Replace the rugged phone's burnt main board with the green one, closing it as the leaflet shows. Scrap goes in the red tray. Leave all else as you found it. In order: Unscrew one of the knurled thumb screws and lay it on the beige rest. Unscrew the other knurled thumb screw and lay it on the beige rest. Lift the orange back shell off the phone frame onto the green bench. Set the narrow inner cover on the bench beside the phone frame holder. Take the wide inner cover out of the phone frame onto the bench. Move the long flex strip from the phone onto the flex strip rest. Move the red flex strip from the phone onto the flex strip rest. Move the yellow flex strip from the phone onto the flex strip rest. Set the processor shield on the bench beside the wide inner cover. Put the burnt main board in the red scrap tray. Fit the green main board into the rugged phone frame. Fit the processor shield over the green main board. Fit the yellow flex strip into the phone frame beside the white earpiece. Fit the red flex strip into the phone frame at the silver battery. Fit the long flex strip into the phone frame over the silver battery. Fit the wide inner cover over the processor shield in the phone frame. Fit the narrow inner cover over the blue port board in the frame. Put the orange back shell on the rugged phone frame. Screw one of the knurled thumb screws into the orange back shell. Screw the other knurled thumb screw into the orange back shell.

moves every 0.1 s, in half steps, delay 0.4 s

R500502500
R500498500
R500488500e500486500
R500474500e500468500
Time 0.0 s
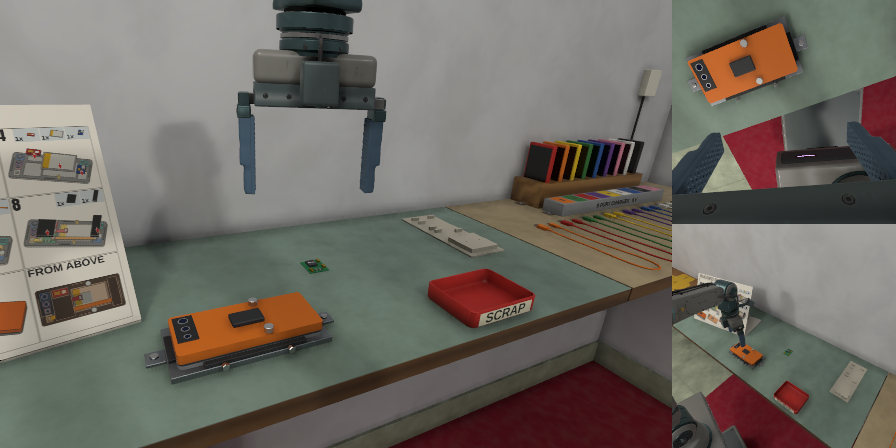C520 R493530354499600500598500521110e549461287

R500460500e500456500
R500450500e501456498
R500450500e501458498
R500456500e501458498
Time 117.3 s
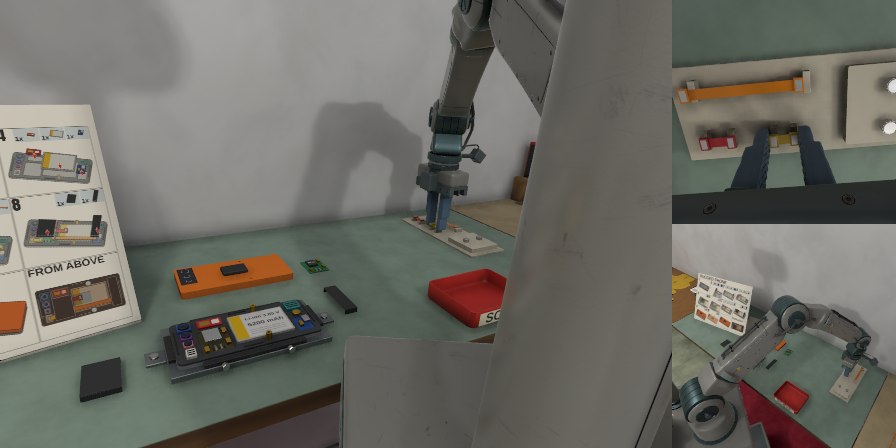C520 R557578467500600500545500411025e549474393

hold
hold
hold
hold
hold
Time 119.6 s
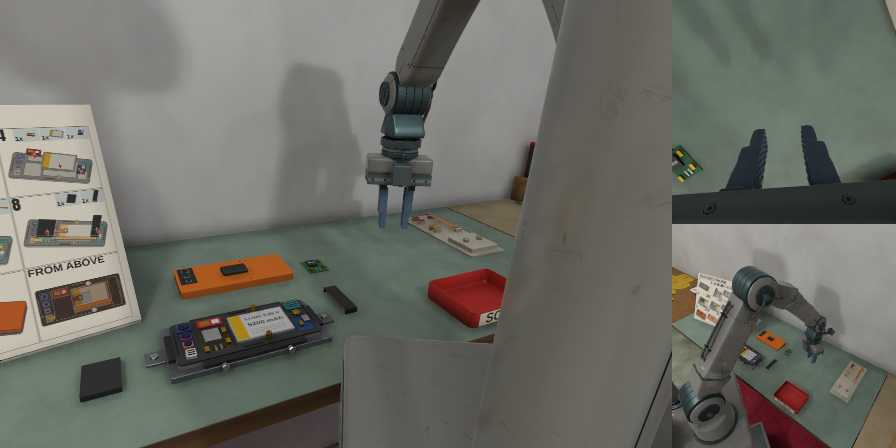C520 R523566426500600501599500516030e543446366

R414504398500422500500
R415506399499422502500
R415506399497422501500
R415508399498422499500
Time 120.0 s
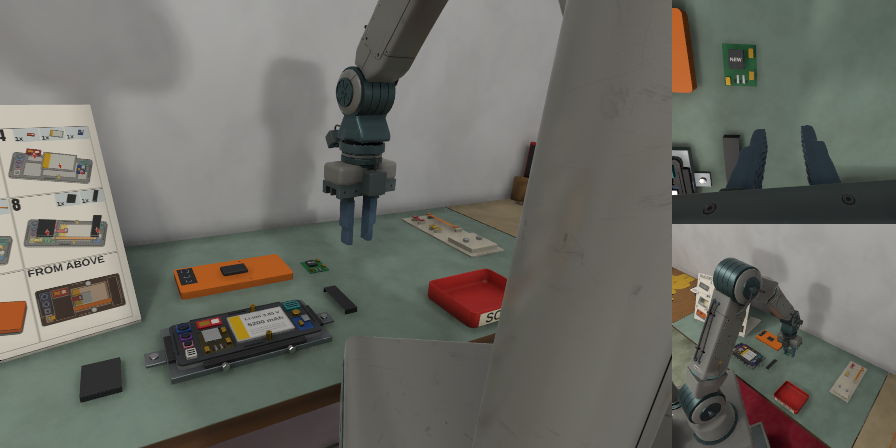C520 R505566405500600500573500568030e540442358

R415512399500422500500
R416516402499422502500
R424518410497426501500
R434522423498434499500
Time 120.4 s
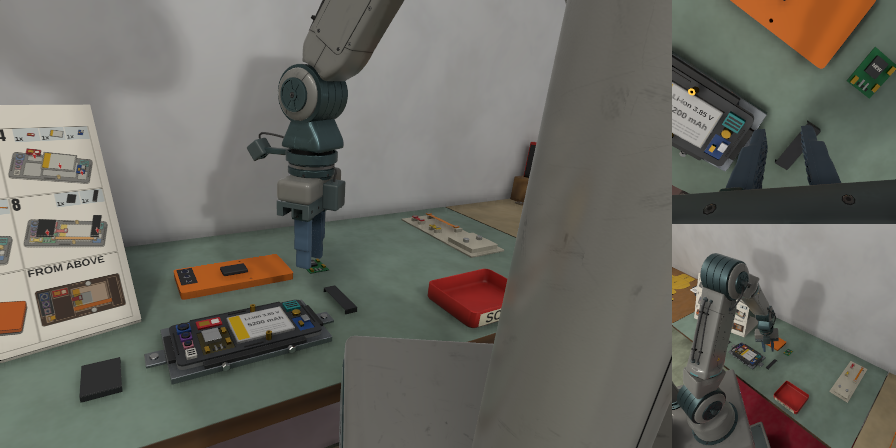C520 R488567383500600500524500597030e533441353

R453524444500456500500
R471526466500478500500
R488518484499492502500
hold
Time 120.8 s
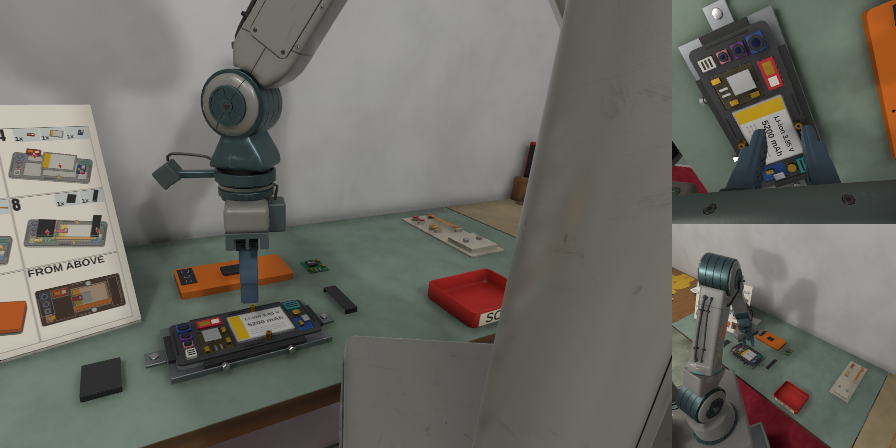C520 R471569363500600500469500595030e524445352

hold
hold
R501512498
R501522498
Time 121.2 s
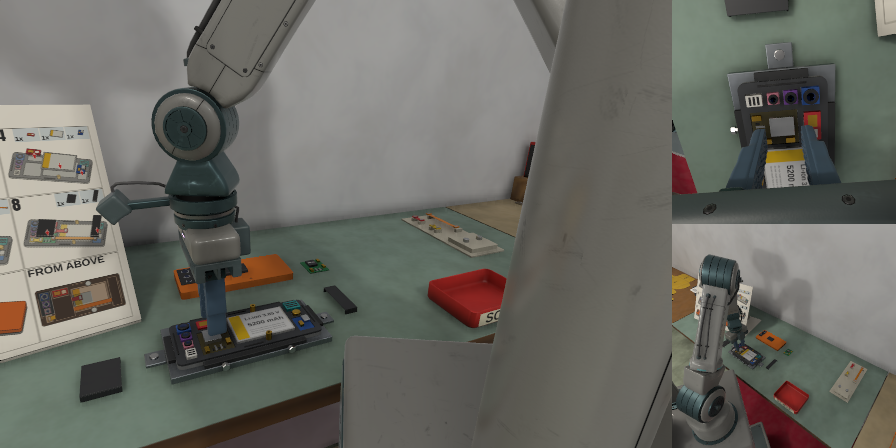C520 R466573356500600500454500589030e520447353

R501522498
R502514501
hold
R500504500
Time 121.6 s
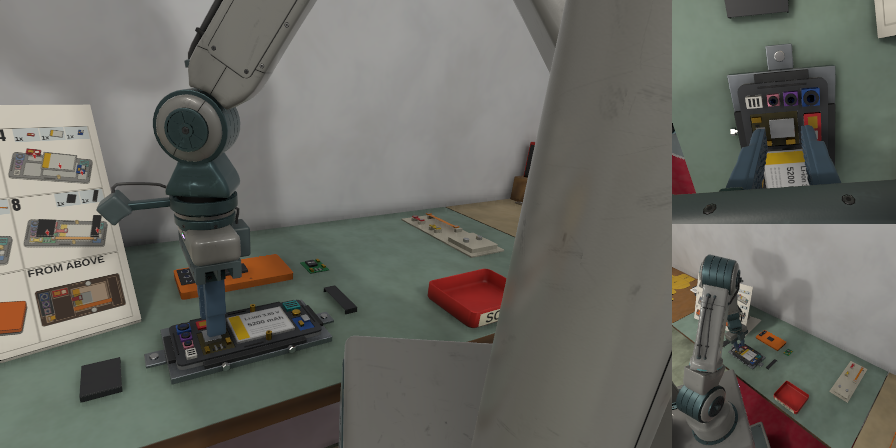C520 R466575356500600500454500589030e519448353

hold
hold
R500502500500500500488
hold
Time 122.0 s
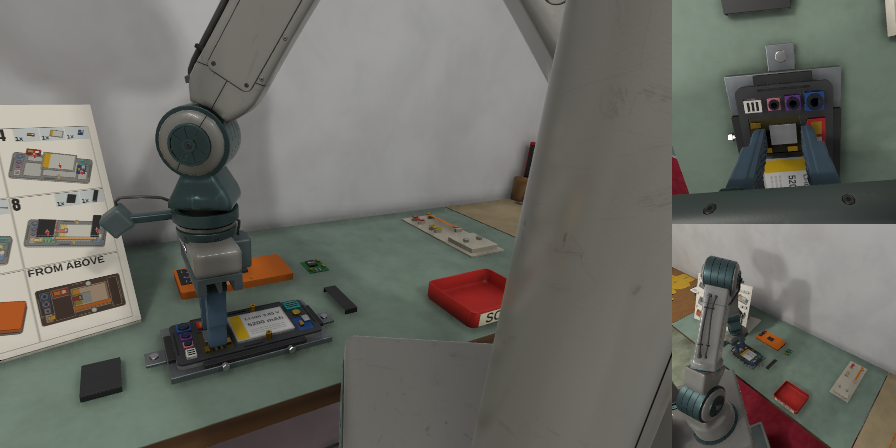C520 R466577356500600500455500589030e518448354

hold
hold
R500504500500500500495
hold
hold
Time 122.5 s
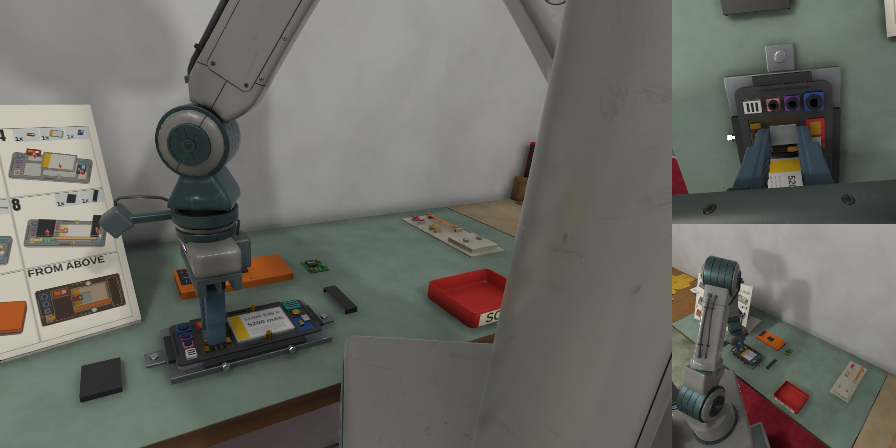C520 R466577356500600500455500589023e518448353

R500502500
R500500500
R500496500
R500492500
R500488500
R498486499
R486482492
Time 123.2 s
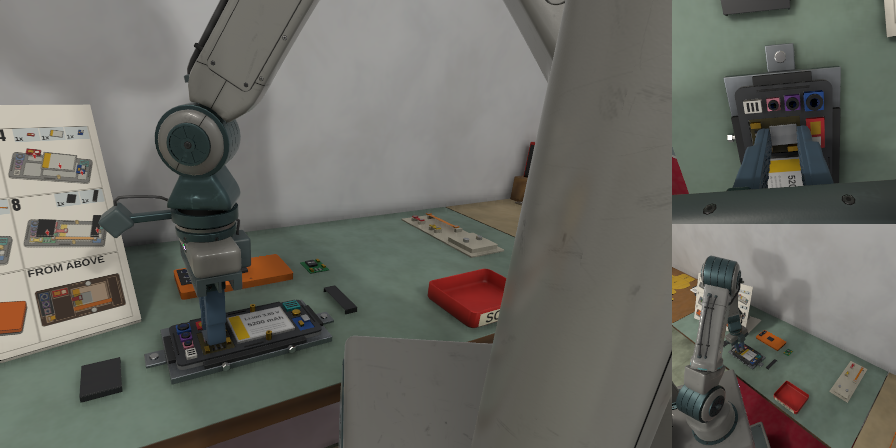C520 R466576356500600500455500589023e518448353

R469478482
R440482467
R416490452
R401500443
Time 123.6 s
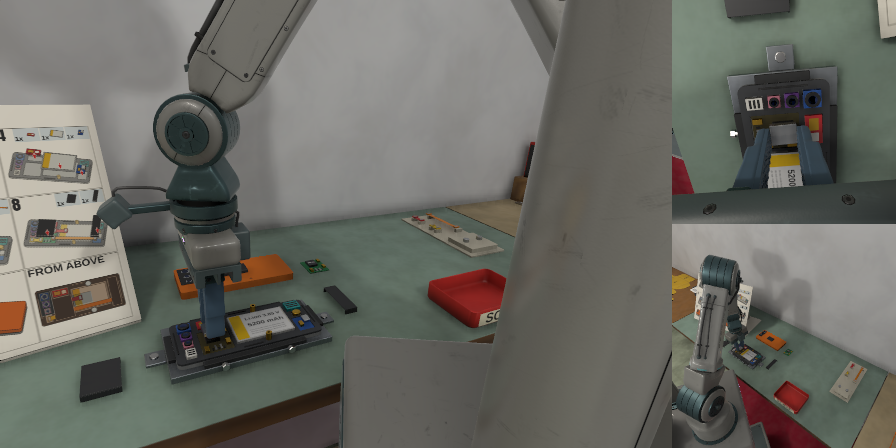C520 R465573356500600500455500589023e519447352

R395508441
R402518446
R413528450
R437534464502500501500
